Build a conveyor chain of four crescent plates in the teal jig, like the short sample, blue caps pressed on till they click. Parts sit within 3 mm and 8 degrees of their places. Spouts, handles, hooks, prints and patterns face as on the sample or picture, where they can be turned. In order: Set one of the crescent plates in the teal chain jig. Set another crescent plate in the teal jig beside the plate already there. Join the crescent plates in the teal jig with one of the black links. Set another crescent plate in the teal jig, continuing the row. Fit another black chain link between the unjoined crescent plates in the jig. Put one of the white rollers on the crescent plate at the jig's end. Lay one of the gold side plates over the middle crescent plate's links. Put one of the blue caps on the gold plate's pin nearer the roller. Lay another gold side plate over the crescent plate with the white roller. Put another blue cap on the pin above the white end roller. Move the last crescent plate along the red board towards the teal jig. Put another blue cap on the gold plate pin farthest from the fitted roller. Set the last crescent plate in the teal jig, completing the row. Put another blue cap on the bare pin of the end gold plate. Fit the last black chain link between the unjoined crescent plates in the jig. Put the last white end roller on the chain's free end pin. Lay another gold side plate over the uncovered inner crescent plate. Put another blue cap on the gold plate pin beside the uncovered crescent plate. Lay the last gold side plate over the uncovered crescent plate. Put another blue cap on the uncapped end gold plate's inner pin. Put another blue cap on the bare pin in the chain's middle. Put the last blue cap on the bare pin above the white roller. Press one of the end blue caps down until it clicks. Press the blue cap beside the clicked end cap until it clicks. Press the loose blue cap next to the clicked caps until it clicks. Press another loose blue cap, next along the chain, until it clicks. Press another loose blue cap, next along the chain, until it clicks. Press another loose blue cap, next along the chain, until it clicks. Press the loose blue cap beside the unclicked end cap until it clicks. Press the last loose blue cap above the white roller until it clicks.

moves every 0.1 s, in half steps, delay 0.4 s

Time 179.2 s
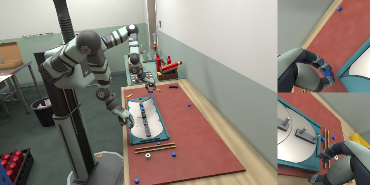C525 R470634438499600500591501457037t513515605i520564606m506564605r492534555e450525422 L506639544499600501401499489009t513472604i520451605m505449604r491466552e484536583

L457480419t502488496r500499498e471474375
L461484426t502487496m499507497r500499498
L471494445r500499498e473492428
L481502465i499507498e474494444
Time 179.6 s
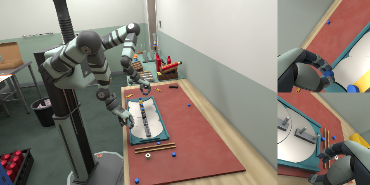C525 R470634438499600500591501457037t513515605i520564606m506564605r492534555e450525422 L497634526499600501401499490009t513472604i520451605m506449605r491466550e487532555

L491504485
hold
Lt501486495i498507497
hold
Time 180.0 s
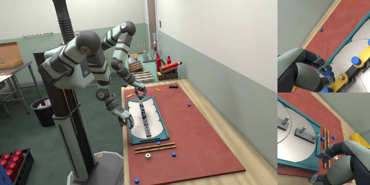C525 R470634437499600500591501457037t513515605i520564606m506564605r492534555e450525422 L490632512499600501401499489009t513472604i520451605m505449604r491464547e481528533

hold
Lt501485495m500507497
hold
L498500502
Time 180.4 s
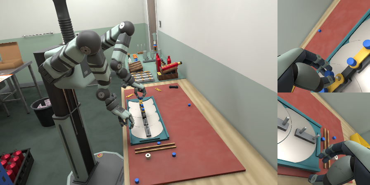C525 R470634437499600500591501457037t513515605i520564606m506564605r492534555e450525422 L489633511499600501401499489008t513472604i520451605m505449604r491464547e479527529

hold
hold
hold
L498512500504500501500
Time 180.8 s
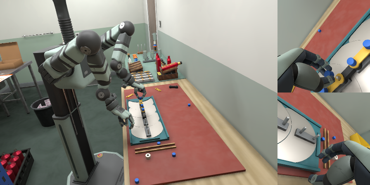C525 R470634437499600500591501457037t513515605i520564606m506564605r492534555e450525422 L489633511499600501401499489008t513471604i520451605m505449604r491464547e479527530

L498522500509500502500
L498524500
L498516500
L498508502
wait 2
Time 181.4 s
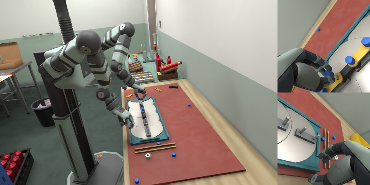C525 R470634438499600500591501457037t513515605i520564606m506564605r492534555e450525422 L489635511498600504401499489008t513471604i520451605m505449604r491464547e479529528

hold
L498504500502500500500
L498510500504500499500
L498512500
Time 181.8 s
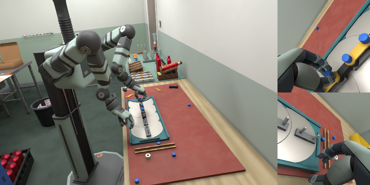C525 R470634437499600500591501457037t513515605i520564606m506564605r492534555e450525422 L489638511498600505401498489008t513471604i520451605m505449604r491464547e480532527

L498512500
L500510502
hold
hold
